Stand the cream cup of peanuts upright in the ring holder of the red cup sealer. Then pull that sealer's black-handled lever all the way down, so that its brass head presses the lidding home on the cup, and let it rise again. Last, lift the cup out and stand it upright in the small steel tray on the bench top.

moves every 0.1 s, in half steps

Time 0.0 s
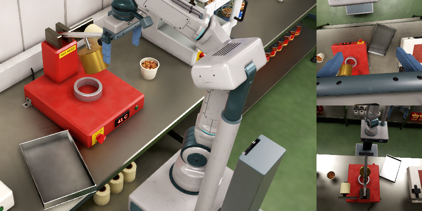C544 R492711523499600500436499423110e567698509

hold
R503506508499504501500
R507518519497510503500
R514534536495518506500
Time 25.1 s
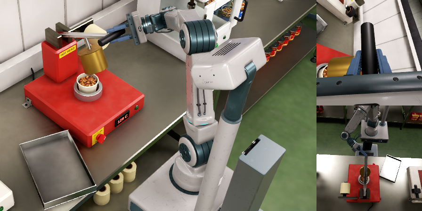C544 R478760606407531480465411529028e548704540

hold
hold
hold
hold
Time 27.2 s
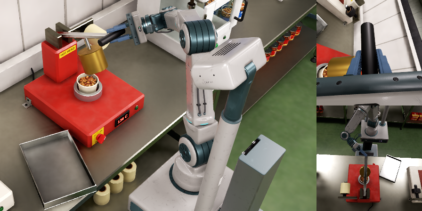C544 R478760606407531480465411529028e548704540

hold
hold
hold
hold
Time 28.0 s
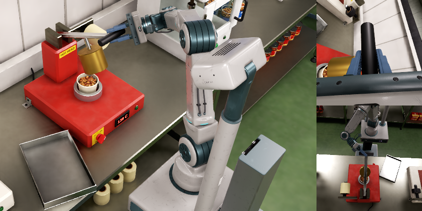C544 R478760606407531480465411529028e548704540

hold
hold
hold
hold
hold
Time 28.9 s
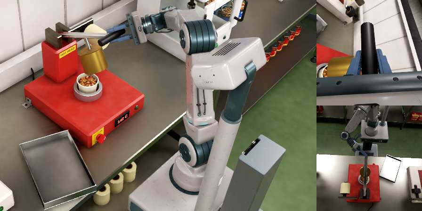C544 R478760606407531480465411529028e548704540

hold
hold
hold
hold
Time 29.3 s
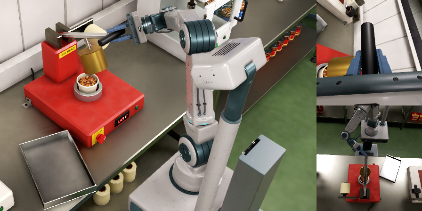C544 R478760606407531480465411529028e548704540

hold
hold
hold
hold
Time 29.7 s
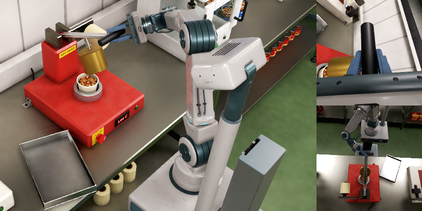C544 R478760606407531480465411529028e548704540

hold
hold
hold
hold
hold
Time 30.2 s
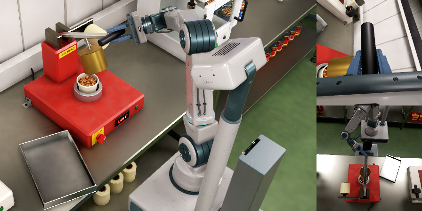C544 R478760606407531480465411529028e548704540

hold
hold
hold
hold
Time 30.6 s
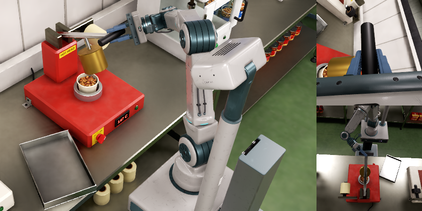C544 R478760606407531480465411529028e548704540

hold
hold
hold
hold
hold
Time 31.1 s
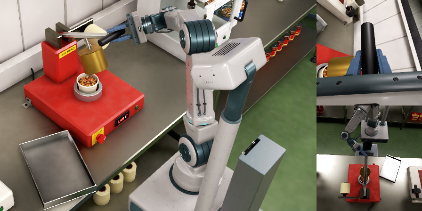C544 R478760606407531480465411529028e548704540

hold
hold
hold
hold
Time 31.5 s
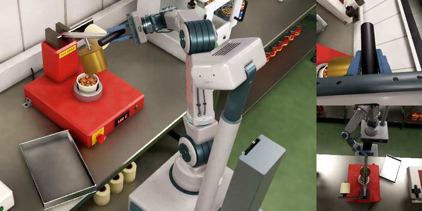C544 R478760606407531480465411529028e548704540

hold
hold
hold
hold
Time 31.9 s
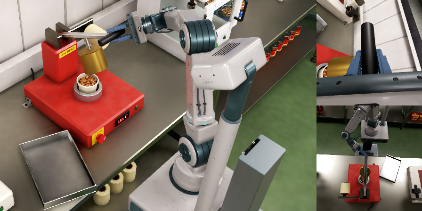C544 R478760606407531480465411529028e548704540

hold
hold
hold
hold
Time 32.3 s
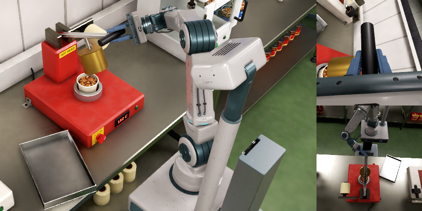C544 R478760606407531480465411529028e548704540

hold
hold
hold
hold
hold
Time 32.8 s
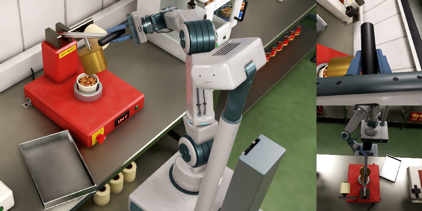C544 R478760606407531480465411529028e548704540

hold
hold
hold
hold
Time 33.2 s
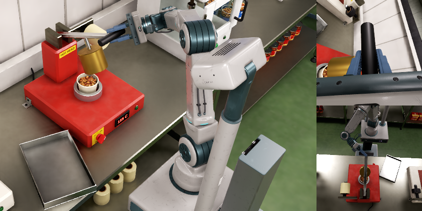C544 R478760606407531480465411529028e548704540

hold
hold
hold
hold
hold
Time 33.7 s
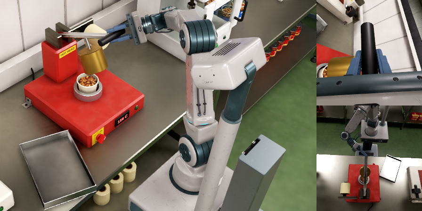C544 R478760606407531480465411529028e548704540

hold
hold
hold
hold
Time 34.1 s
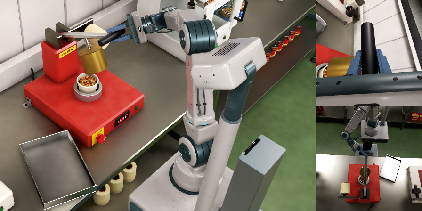C544 R478760606407531480465411529028e548704540

hold
hold
hold
hold
hold
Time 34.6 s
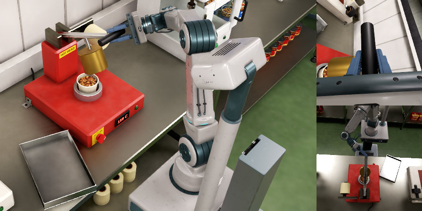C544 R478760606407531480465411529028e548704540

hold
hold
hold
hold
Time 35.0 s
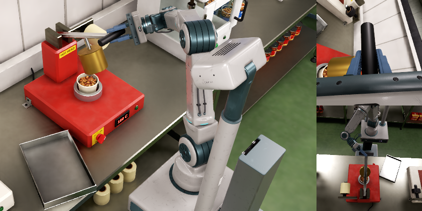C544 R478760606407531480465411529028e548704540

hold
hold
hold
hold
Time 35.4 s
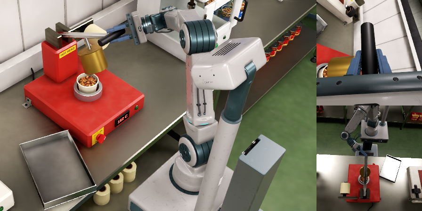C544 R478760606407531480465411529028e548704540

hold
hold
hold
hold
hold
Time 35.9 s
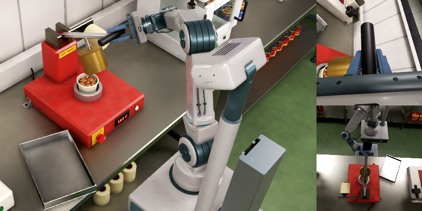C544 R478760606407531480465411529028e548704540

hold
hold
R508520494503500503500
R515536489508500509500
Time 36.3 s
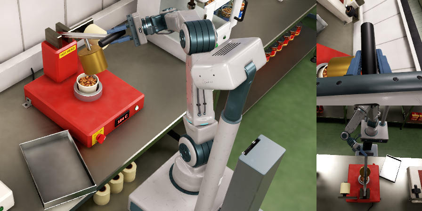C544 R479762606406529481467410527028e548704540

R520556483511500515500
R522570482514500518500
R523582480516500522500
R520588483516500522500
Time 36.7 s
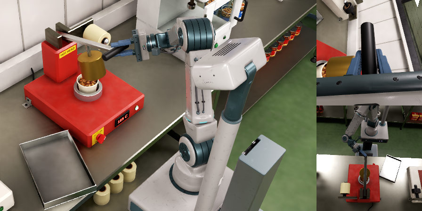C544 R483775603403517484480403515028e547706545

R518588486516498522500
R515584489514498520500e470542573
R509572492510500516500
R507556495506500511500
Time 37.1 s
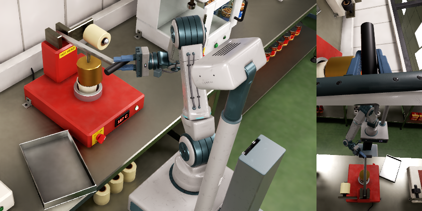C544 R485788601401505485494400504028e543713557

R505544497502500507500
R504538498500500506500
R504534498500500506500
R504532498502500504500
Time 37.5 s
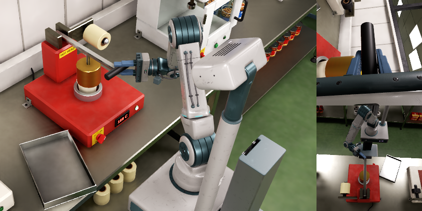C544 R485793601401501485499400500028e541717563

R504528498
hold
hold
hold
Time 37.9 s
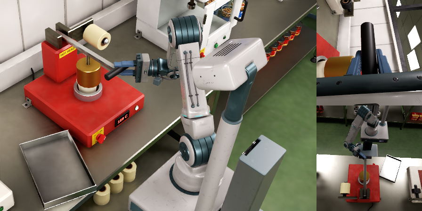C544 R485793601401500485500400499028e541717564

hold
hold
hold
hold
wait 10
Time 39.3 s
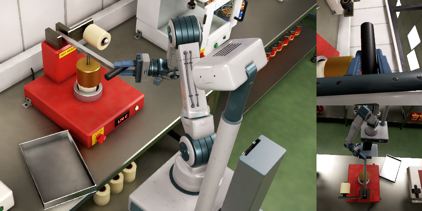C544 R485793601401500485500400499028e541718564

hold
hold
hold
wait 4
R503508500493500493500
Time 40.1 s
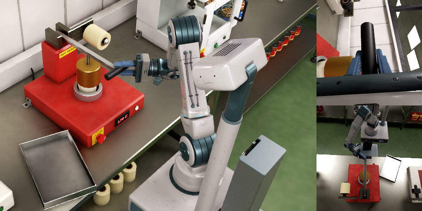C544 R485793601401500485500400499028e541718564

R503488500488500487500
R499458501482500478500
R496434504477498474500
R489420509476500473500
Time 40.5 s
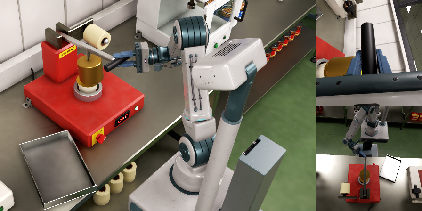C544 R484781602402513484485402511028e544710553

R485418514477500474500
R483420517479500476500
R480428517480500477500
R483446517485502481500
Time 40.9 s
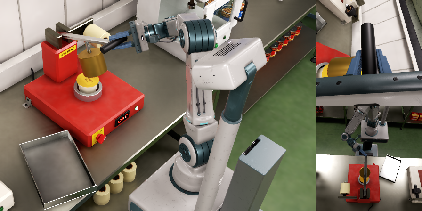C544 R480764605406527481468409526028e548704541

R487464512489502488500
R493484507495502493500
hold
hold
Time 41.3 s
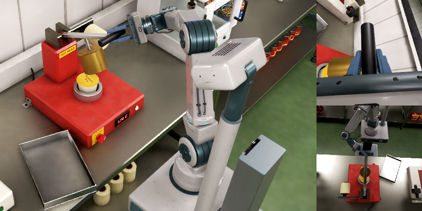C544 R479760606407531480464411529028e548704540

hold
R500500500500500500500
hold
hold
hold
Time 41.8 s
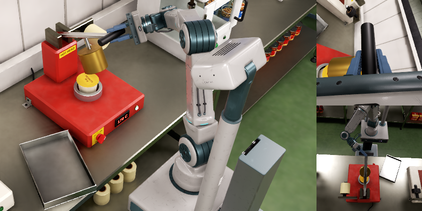C544 R478760606407531480464412529028e548704539

R501504499501500501540
R501504499501500501540
R501504499501500501540
R501500501501500501524
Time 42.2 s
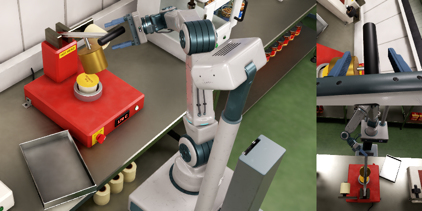C544 R479760606407531480464411529089e548704539

hold
R500500500
hold
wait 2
R519500503500500500504
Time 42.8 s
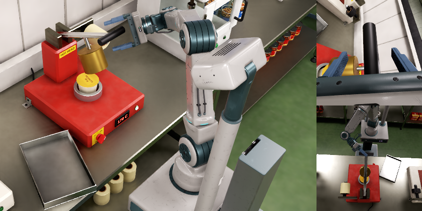C544 R479760606407531480464411529090e548704539

R540496506499500501511
R563488513
R576480517499500499505
R573486520496500499500
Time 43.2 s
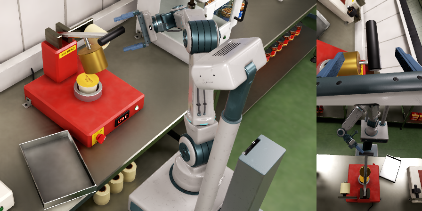C544 R490758608407530480465411529106e551703540

R561500519491500498500
R540524522486502498500
R520544523479502497500
R502566525470504495500
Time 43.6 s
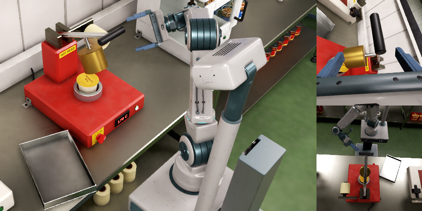C544 R499761613407530478464415538106e551706546

R489582528466504494500
R482592527464504492500
R480594525463504491500
R477594525463504491500
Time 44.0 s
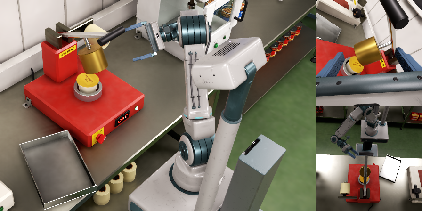C544 R496779618408529473461430559106e546714560

R475594526463502491500
R470594525464502489500
R468592525464504489500
R466592523464504489500e465570557
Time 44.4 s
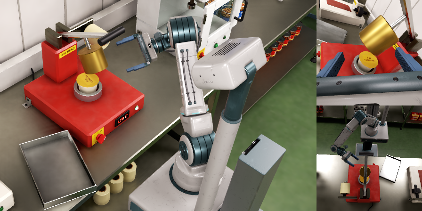C544 R491799623409527467458451576106e540726574

R465592522462504488500
R462594522464504487500
R460592521464502487500
R459590520467502486500
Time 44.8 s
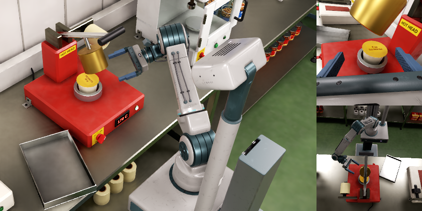C544 R483818628411525462456477587106e534743586

R454584518468502488500
R447570506474504490500
R439554494480502493500
R431536479488502495500e459528495
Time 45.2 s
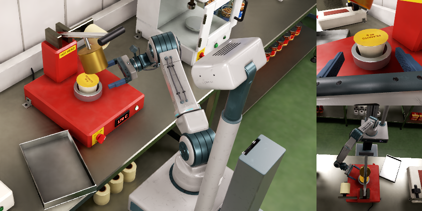C544 R472833629412524458456497590106e528757591

R429522472
R437510471499500499500
R452504476500500500491
R464504484
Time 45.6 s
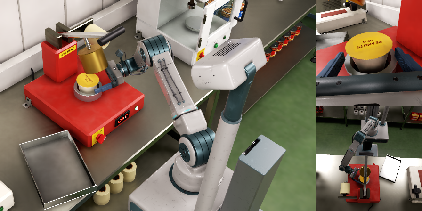C544 R459837624413524458457500590097e521758589

R469502486
R481500491
hold
hold
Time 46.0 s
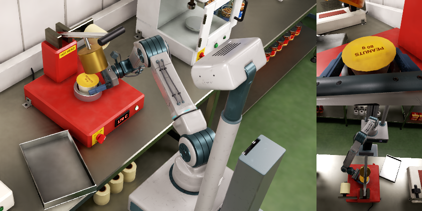C544 R455837622412524458457500590097e519758588

hold
R500500500500500500497
R500498500
R500498500500500500497
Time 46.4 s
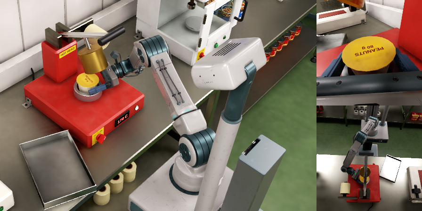C544 R455837622412524458457500590091e519758588

hold
R500500500500500500497
hold
R500500500500500500497
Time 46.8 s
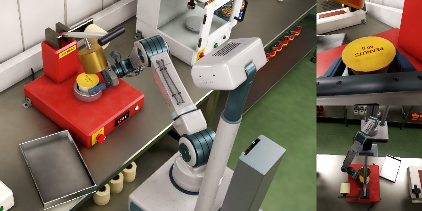C544 R455837622412524458457500590085e519758588

hold
R500500500500500500497
hold
R500500500500500500497
R500498500
R500484500
R500468500
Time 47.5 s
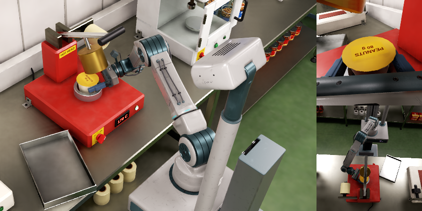C544 R455835622412524458457500590083e520757587

R501458499
R504460498
R513464498
R525472496
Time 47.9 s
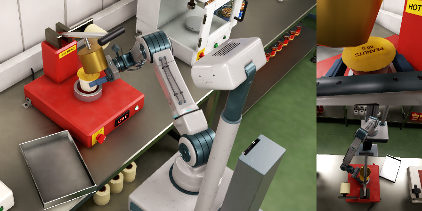C544 R456827622412524458457500590083e521751585

R547482489e512474492
R565492480
R572496467
R565498453500498500500
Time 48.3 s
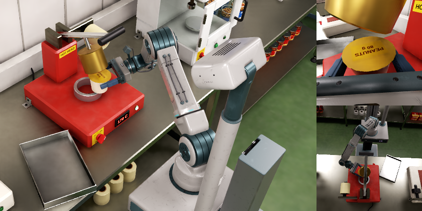C544 R469825617412524459457500590083e525745584

R546498436
R524498422
R499498408
R481498398e480462459
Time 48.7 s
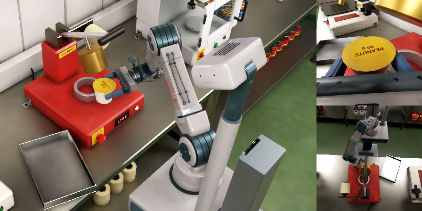C544 R473825600412524458457500590083e527737579

R469500393499496499500e476466455
R465500392e476470455
R466500393
R465498394500498500500
